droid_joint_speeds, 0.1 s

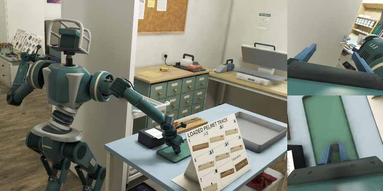R joints 67 145 -113 94 -37 32 -57, 14 -698 32, 45 -23 -86, -48 -88 -1, 22. L joints 1 44 54 133 -46 83 -21, 273 268 337, 36 -93 -7, -93 -36 3, 110. Torso joints 320. Base. Camera -1401 -961 796, 90 31 -31, 35 -93 8

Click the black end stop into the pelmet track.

[-0.14, 0.07, 0.16, 0.06, 0.04, 0.08, 0.05, 1.00, 0.00, -0.01, 0.00, 0.00, 0.00, 0.01, -0.01, 0.00, 0.001, 0.000, 0.000, 0.00]
